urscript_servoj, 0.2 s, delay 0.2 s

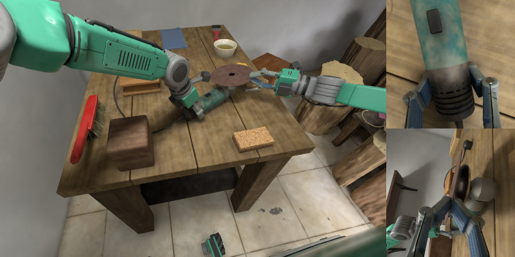R joints 44 75 116 101 10 -21 -30, 569 -367 107, 69 71 -12, -8 -8 -99, 1. L joints 106 -16 45 65 -46 -34 -6, 554 -157 20, 15 -34 -93, -91 -42 0, 49. Torso joints 249. Camera 118 -27 468, 62 -18 -77, -28 -96 0
servoj([0.7607, 1.3033, 2.0214, 1.7709, 0.1753, -0.3735, -0.5181]) # right
rq_move(253) # right
servoj([1.8523, -0.2859, 0.7783, 1.1322, -0.7955, -0.5944, -0.1001]) # left
rq_move(147) # left
set_torso([0.249])

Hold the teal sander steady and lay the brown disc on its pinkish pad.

servoj([0.7035, 1.2627, 2.0442, 1.7201, 0.2081, -0.3862, -0.5927]) # right
rq_move(254) # right
servoj([1.8512, -0.2860, 0.7807, 1.1307, -0.7948, -0.5976, -0.1042]) # left
rq_move(168) # left
